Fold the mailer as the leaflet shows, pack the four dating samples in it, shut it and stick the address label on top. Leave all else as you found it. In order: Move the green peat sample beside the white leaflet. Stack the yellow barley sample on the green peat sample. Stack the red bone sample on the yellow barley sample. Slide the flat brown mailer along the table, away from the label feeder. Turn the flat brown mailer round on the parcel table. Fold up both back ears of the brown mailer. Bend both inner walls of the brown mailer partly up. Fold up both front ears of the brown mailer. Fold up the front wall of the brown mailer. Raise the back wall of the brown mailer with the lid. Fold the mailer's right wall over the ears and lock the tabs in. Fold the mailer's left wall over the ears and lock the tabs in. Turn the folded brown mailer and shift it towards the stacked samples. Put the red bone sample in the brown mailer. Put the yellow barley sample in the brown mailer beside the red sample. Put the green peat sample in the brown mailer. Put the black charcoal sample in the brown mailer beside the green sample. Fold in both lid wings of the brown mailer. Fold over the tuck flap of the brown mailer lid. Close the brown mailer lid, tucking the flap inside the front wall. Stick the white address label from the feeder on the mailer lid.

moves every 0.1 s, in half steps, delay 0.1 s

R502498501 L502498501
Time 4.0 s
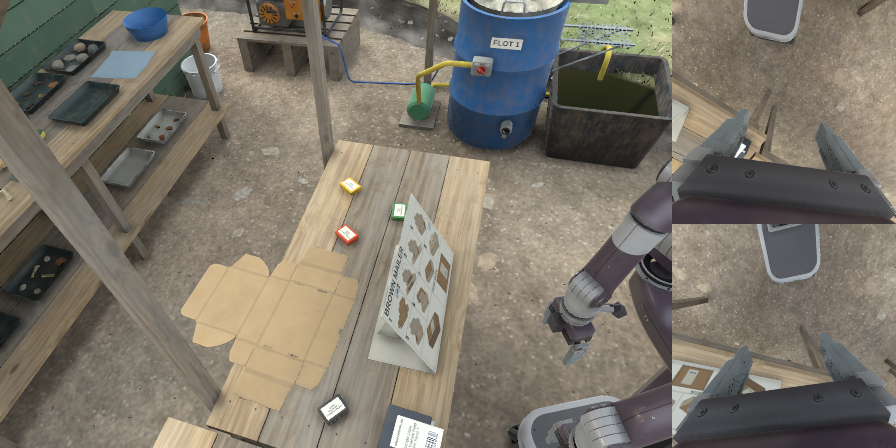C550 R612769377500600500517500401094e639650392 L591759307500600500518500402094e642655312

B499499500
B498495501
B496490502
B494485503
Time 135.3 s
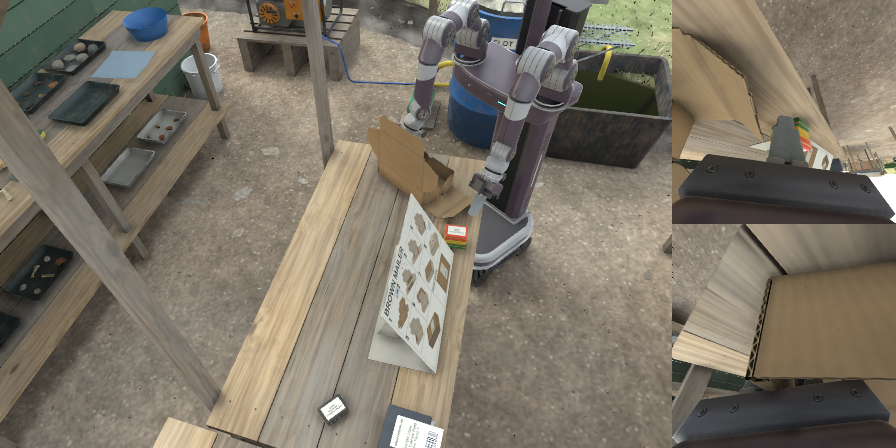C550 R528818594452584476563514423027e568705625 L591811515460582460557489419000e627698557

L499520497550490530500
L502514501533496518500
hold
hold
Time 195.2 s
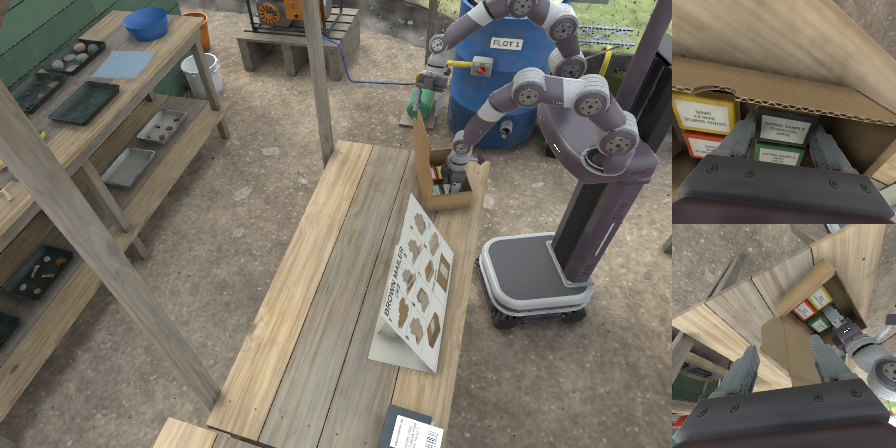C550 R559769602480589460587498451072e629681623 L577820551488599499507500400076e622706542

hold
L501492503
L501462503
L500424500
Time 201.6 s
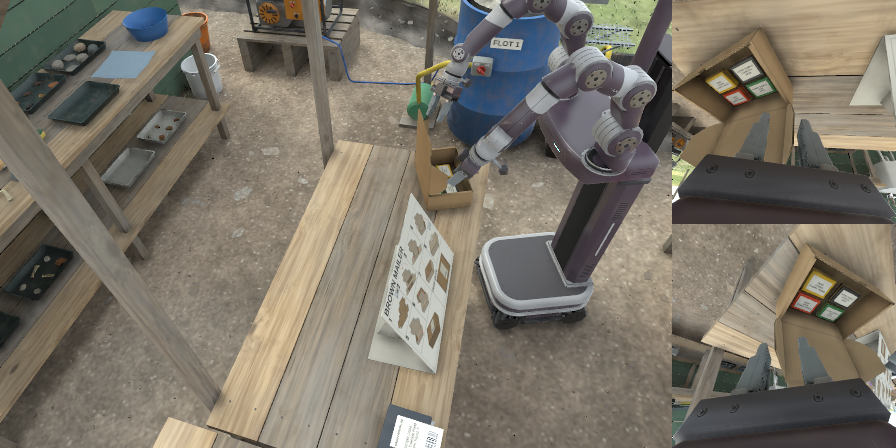C550 R569770598463588469563500423039e640676618 L576779527459588524449500414040e646679519

R502470480461538479540 L517566532496480486500
R489476474457542479500 L504560530494478485500
R490480469456542480500e496498503 L503548524493478487460e466518525
R490480465456542480500e496502500 L506536519494482490500e470510522
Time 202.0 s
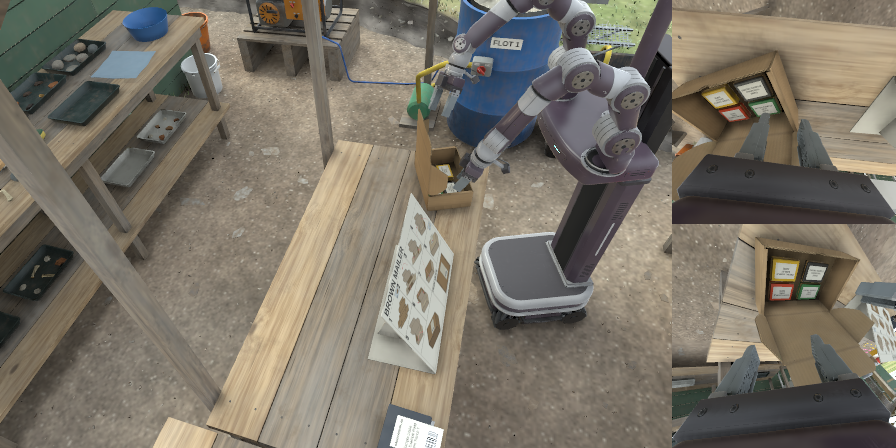C550 R570763593464582456537469412079e645674619 L580792533465593515462501408040e642682524

R489482462455542482500e496508498 L504522514496488495500e474502513
R488486459455542482500 L501508507498494499500e488500505
R487488457455542482500 Le500500500
R487488457457542483500
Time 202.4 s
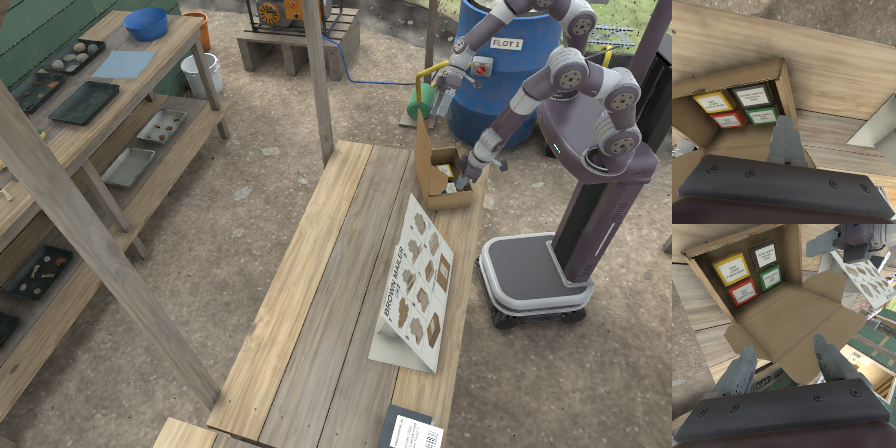C550 R567759584458570443504438422079e644675619 L580796535467594511469500405000e637684527

R486488458457544483500
R487490461457544483500
R488490464456544485500
R489488466458544486500
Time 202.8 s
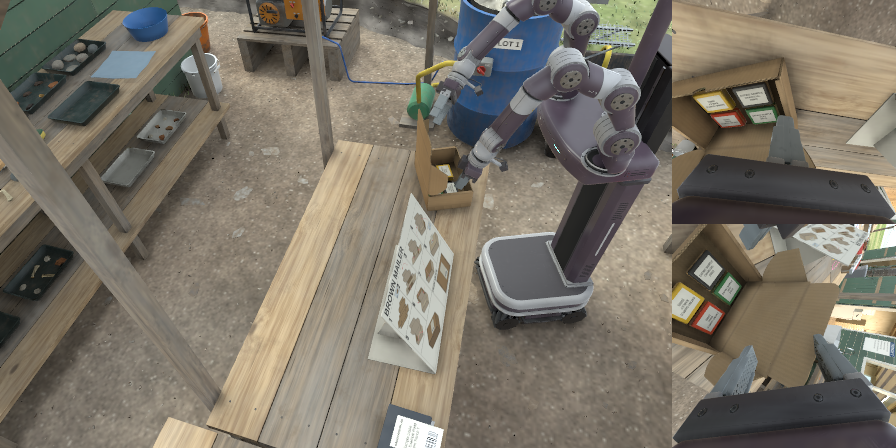C550 R564757575446557438473418449079e644677617 L580796535467594511469500405000e637684527

R489488466458544486500
R488488468457546488500
R489490478466538491500
R492492486482520495500
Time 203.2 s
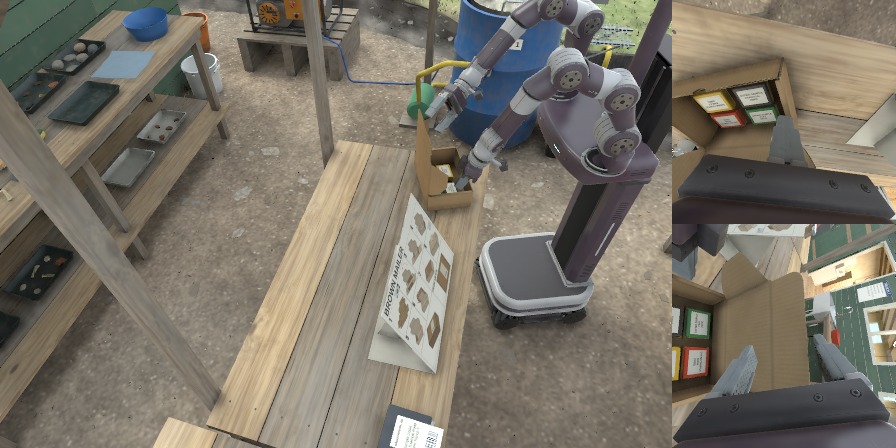C550 R561754568431544443453412489079e647679613 L581796535467594511469500405000e637684527

R493496492494506499500
R496498498498502499500
hold
hold
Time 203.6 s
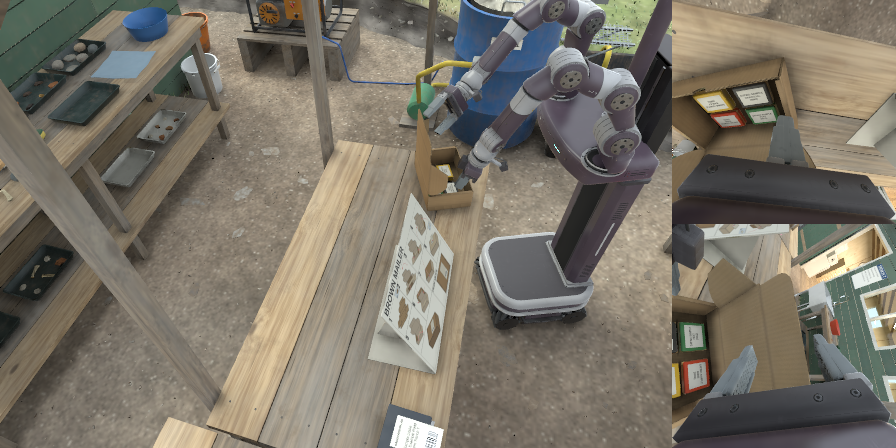C550 R560753566428542445451413497079e648680611 L580796535467594511469500405000e637684527

hold
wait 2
R496502503 L499500502
hold
hold
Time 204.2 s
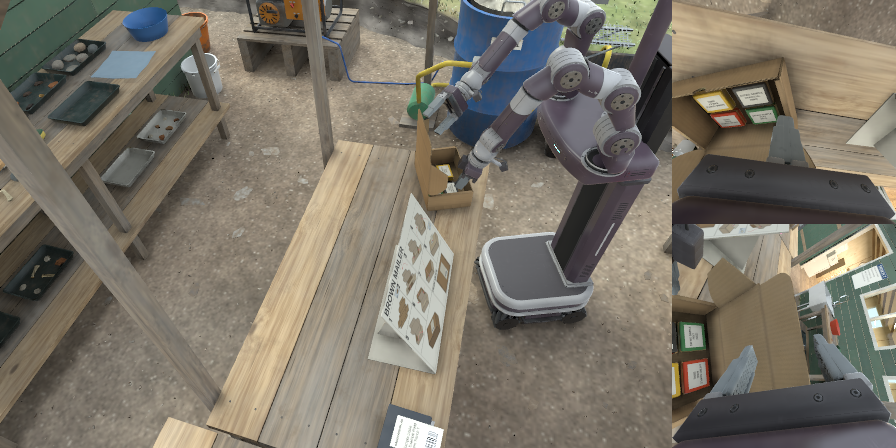C550 R560754566428542445451413497079e648680611 L580796535467594511469500405000e637684527

hold
R482506504501500498500 L499516502
R464514508 L498534504
R454524505501498498500 L498538504
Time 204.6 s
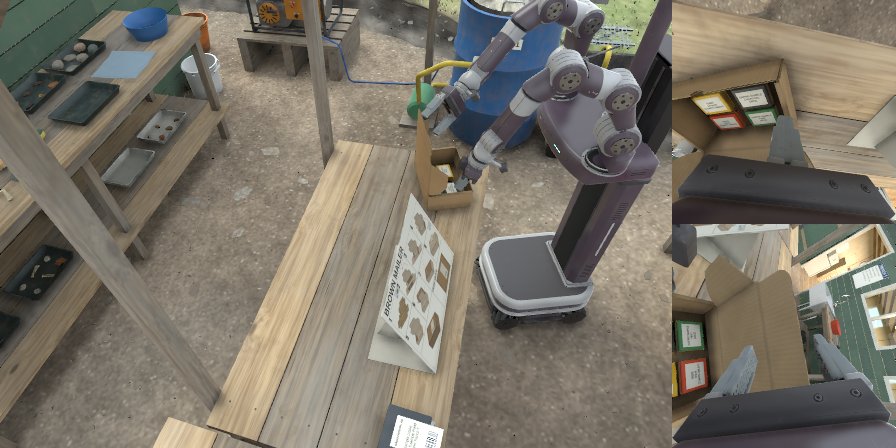C550 R557754567428543445451413496079e646681611 L581798535467594511469500405000e636685527

R456526501500498500500 L498530504
R469520499499500513500 L498516504
R480518498497502526500 L499514502
R484518500497502530500 L499514502499500497500
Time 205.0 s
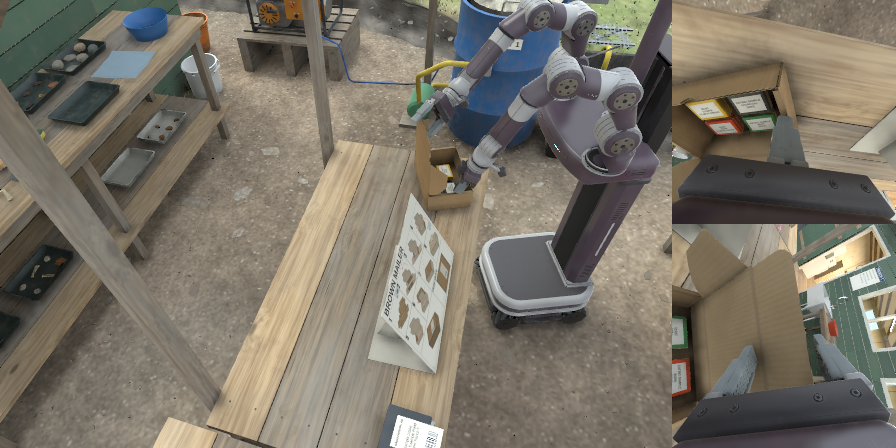C550 R550759566426538444456410496079e638686610 L580802535467594511469500405000e635690527

R486518501497500526500
R487526502499500515500
R487540502500500504484
R486554501500500500500
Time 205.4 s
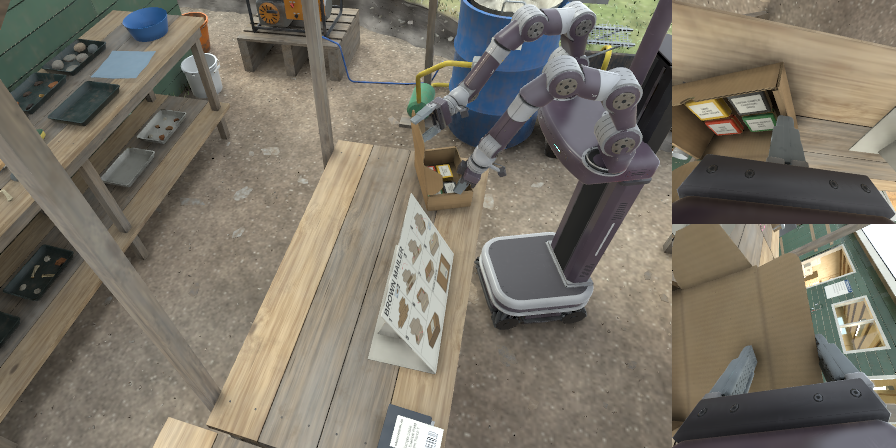C550 R547760566421523444473404498078e635694609 L580802535467594510469500405000e635689528

R489576503503500495481
R480554503
R485550503501500498492
R492542502
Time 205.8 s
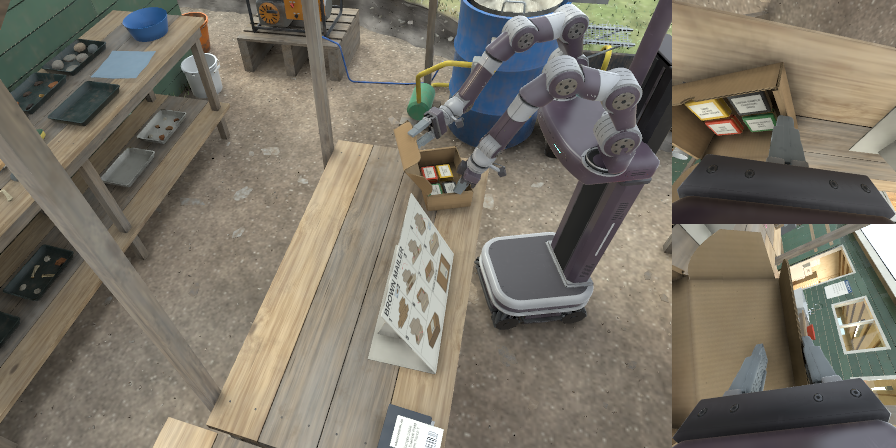C550 R544771566421523444474404498043e629702608 L580802535467594511469500405000e635689527

R499528502
R513498505500502496500
R531472506501500494512 L500508500
R549448506502500492500 L501482487
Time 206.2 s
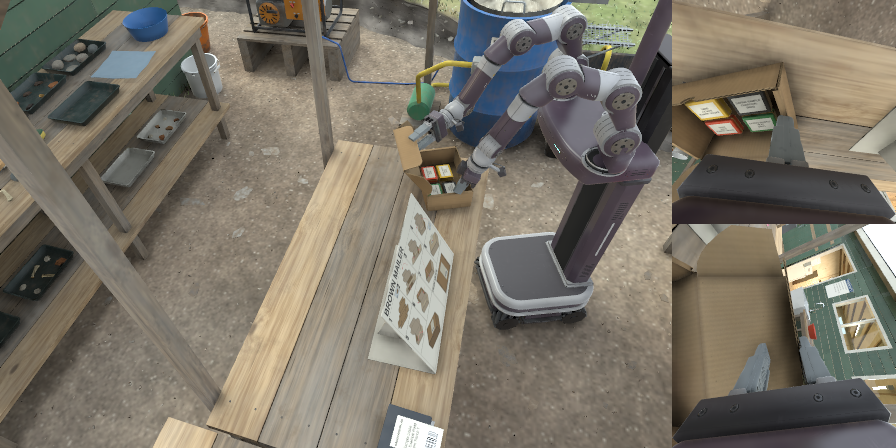C550 R546773566421524444473404498042e628704608 L580802535467594511469500405000e635689527

R564438508501500489517 L500450470501496498500
R580452508500500491500 L493438459514478496500
R587470511499500493500 L489446453527458492540
R569468524 L487454445533448490540
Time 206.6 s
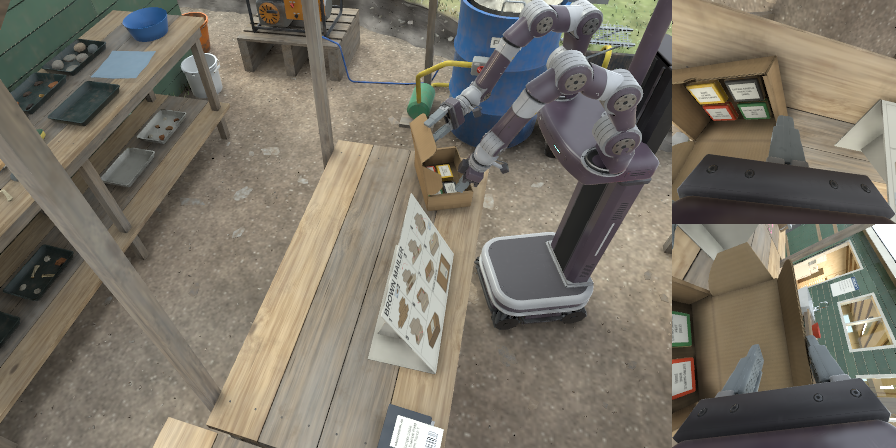C550 R561763568422528445468405497061e642691610 L580793528468594514480508402000e637683524

R545454534499498497500e563462526 L485458439533446490540
R510426524494492494500e539452524 L484460439534448489531e505494475
R480404507487486491500e512468511 L479460443534450489500e504498455
R454402497484484487500 L463460459535452490500
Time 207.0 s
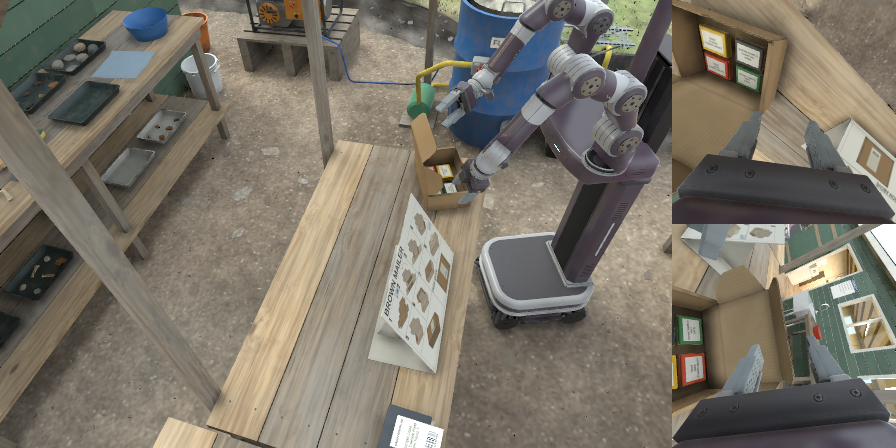C550 R568750572425529441465406499061e653681614 L576783515468591525520532408062e640680514

R435410498486486483500 L450462479536450488500
R410458506489486483500 L444472501537452486500
R393508517492486482500 L447482517537452486500
R387546523494488478500 L451490523537452486500
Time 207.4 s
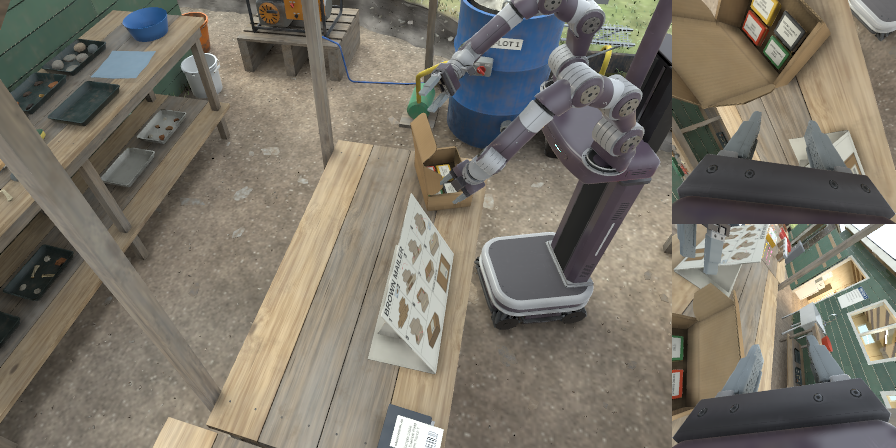C550 R552736572436531430453412503061e647677617 L567776512466586538554551433062e637682508

R393564525496490477500 L455494523539454487500
R402572529498494478500 L463496518542456486500
R418576537503496479500 L472498514542458486500
R463578555505498478500 L478502511543458485500
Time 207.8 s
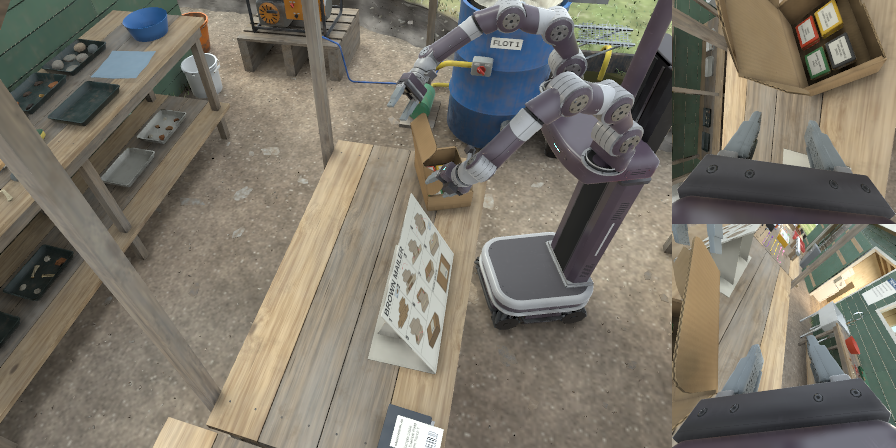C550 R529750577447541425439421500061e622691620 L557775516460577550577557473062e632687505

R511578572505500478500 L482502508542462486500
R550566575508502477500 L488498509528476490500
R569556574510502478500 L492498511514490496500
R571548566512504479500 L494498511
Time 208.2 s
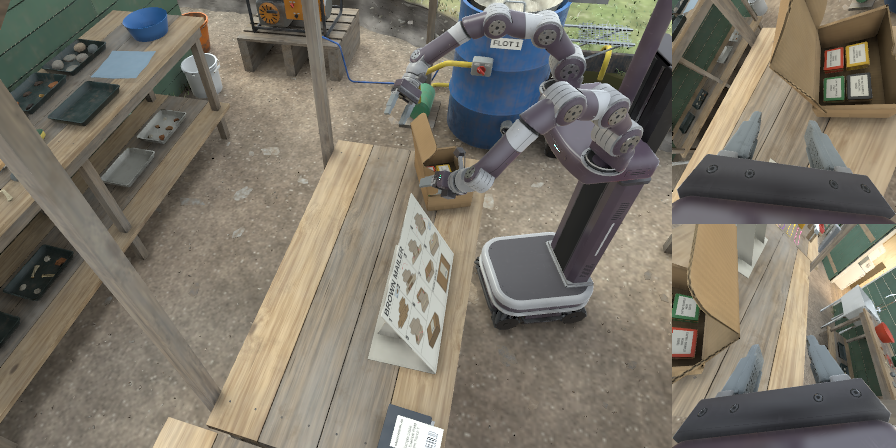C550 R533765592456553428426433496061e615699627 L553775517455568558585552506062e629691502

R561542554512504479500 L499498506
R548534542512506479500
R533524532510506482500
R520512518
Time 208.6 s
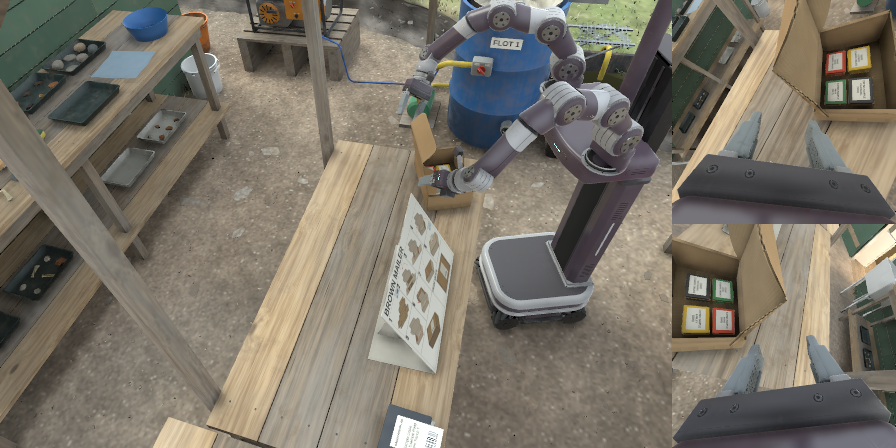C550 R544773603462565434417445495061e620695631 L553775518455567559585552506062e628692503

R508504507504500497500
hold
hold
Re490492501
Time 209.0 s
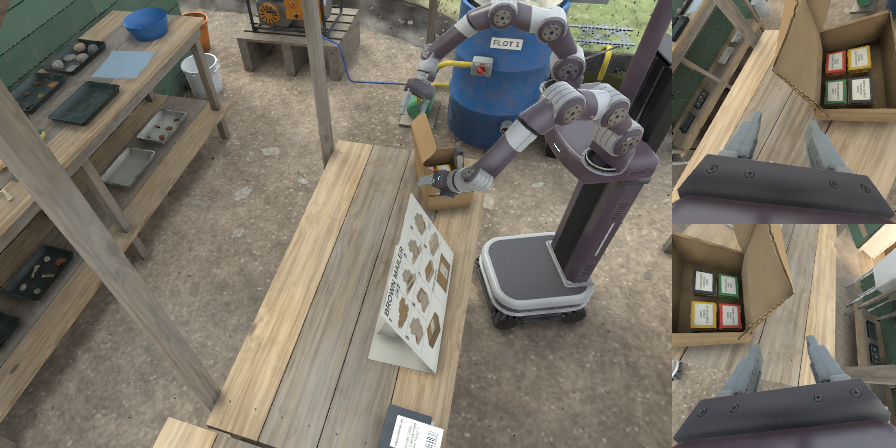C550 R546774604463567436415447494061e620694632 L553775518455567558585552506062e628692503

hold
hold
L504500502
hold
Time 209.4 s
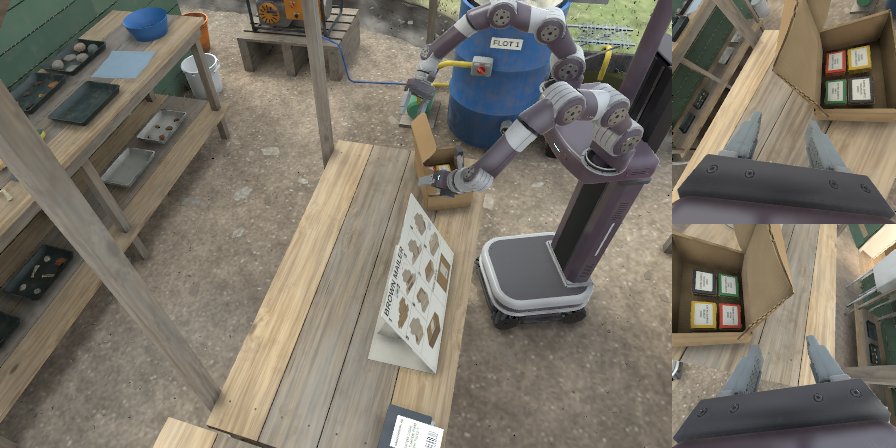C550 R546774604463567436415447494061e620694632 L553775518455567558585552506062e628692503

hold
L501498503
R501500503
R503500490500496500500 L499496513499502502500
R504500468501490503500 L497496530498508504500
R506498455501490503500 L499496543497510505500
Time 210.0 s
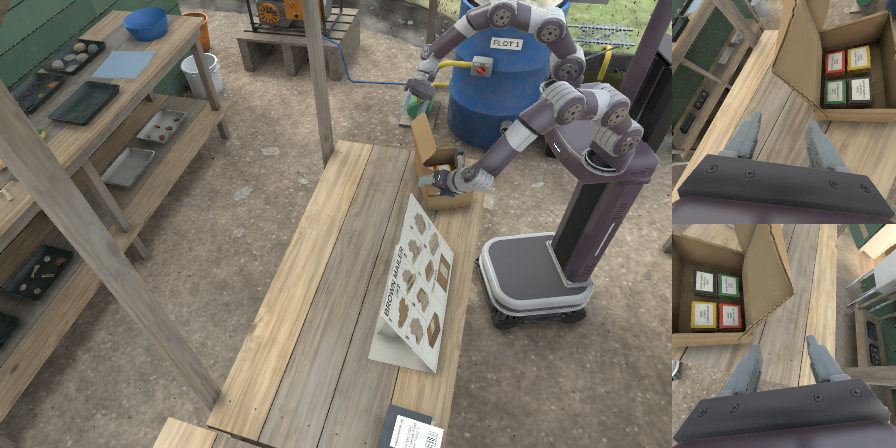C550 R546774603464567435415447493061e620694631 L553775519455567559585553506062e628692503

R513498455 L504496548
R516498459499498502500 L505496546
R510498465 L503496540
R504498472 L498498533
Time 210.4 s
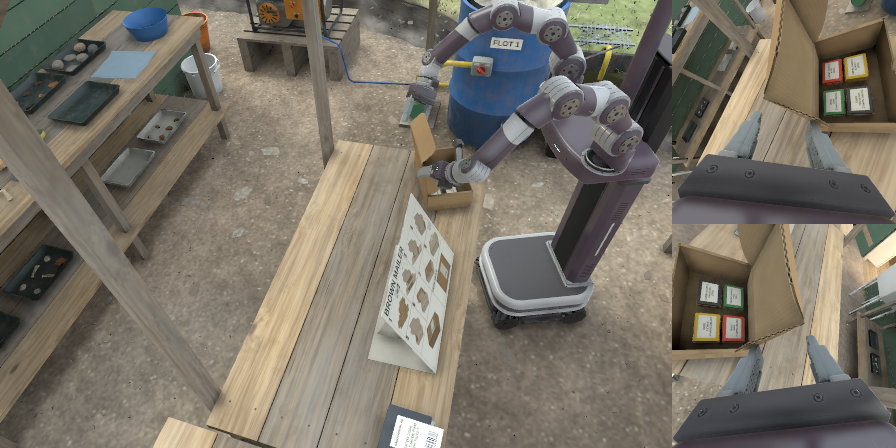C550 R548774593466567434417446489061e620692627 L553775528456567560584554501062e628690508

R500500479 L497500526
R508502486501494503500 L506502519498506504500
R523504492504484509500 L519504515493516508500
R535510499506480515492 L533512514492520511492
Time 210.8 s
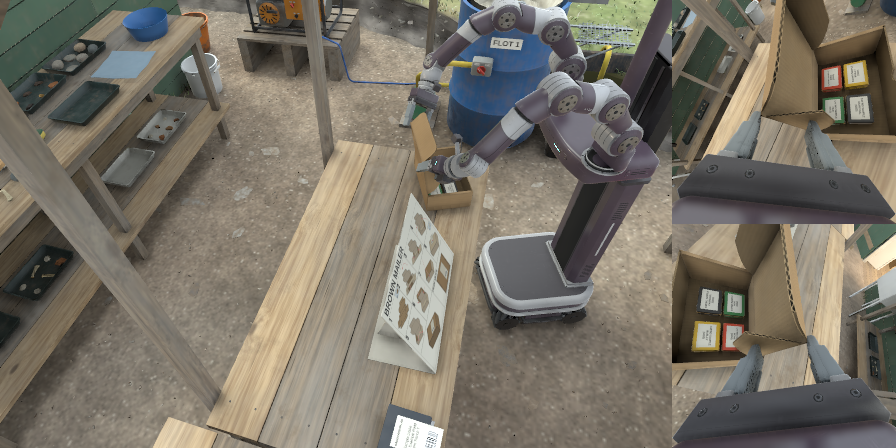C550 R549774588466567434417445487061e621692624 L553775533456567560583555499062e628690510

R545522502507482515500 L545520513491520513500
R551534503508484514492e511496501 L551528512491516513492
R552546501508486511500e504500500 L549536511491514513500
R542554498505488507493 L540542510492512510494
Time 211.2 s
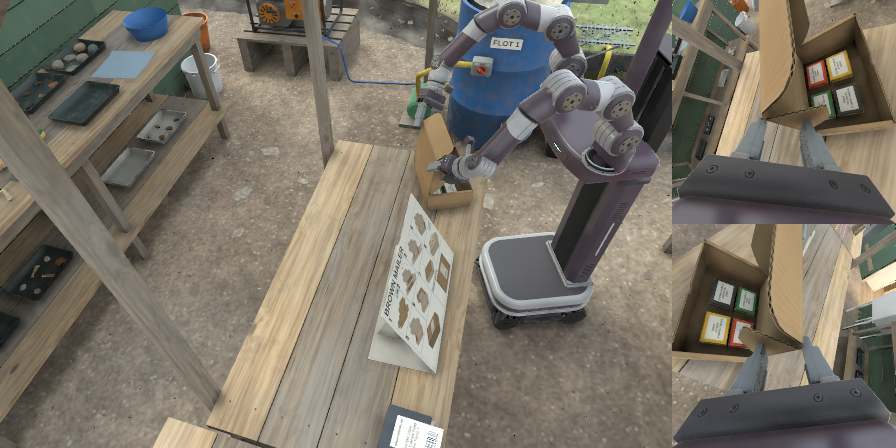C550 R558777588467566433427437474046e624690624 L562778535458567561577562484046e631689511

R533546498505490507500 L533540507494510506500
R527542501503494506500 L527540505497506505500
R522544501503496504500 L521544507498504504500
R518544501 L517544507
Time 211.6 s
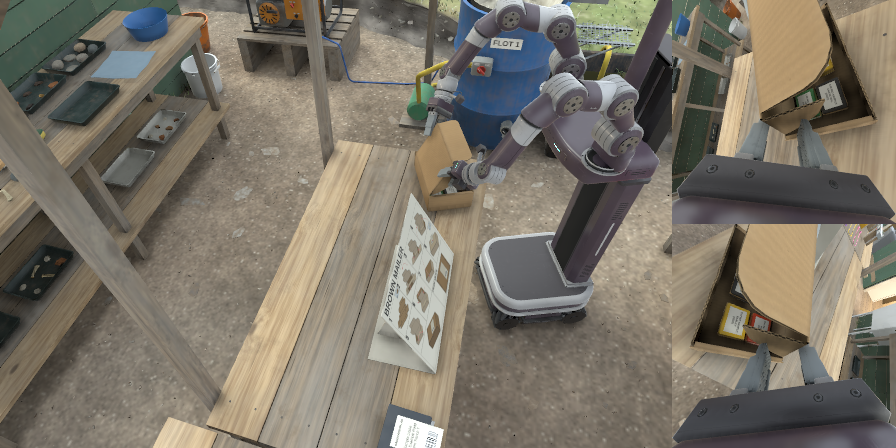C550 R565786588467566433433433467040e624693625 L569787536458567561571566476041e632692510

R515544501 L513542505
R511534501 L510532503
R505518503 L505518503
hold
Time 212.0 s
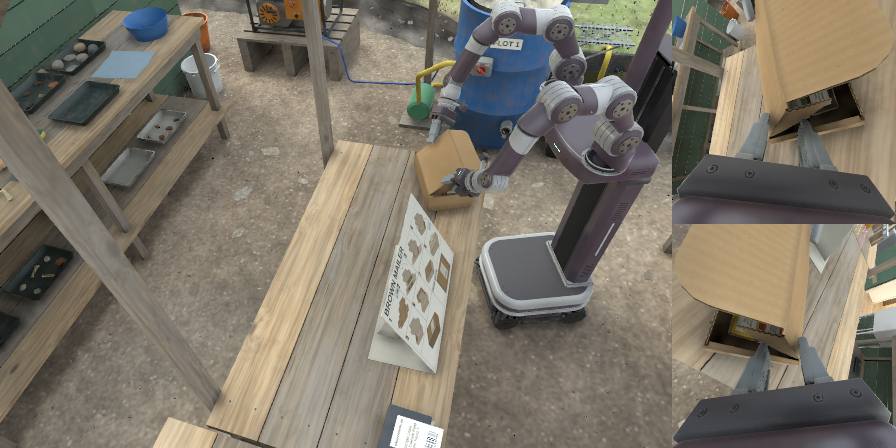C550 R568795588467566433434433466040e622698625 L572795537458567561570567475041e629697510

hold
hold
L501506503500500500504
R500498504 L502512501
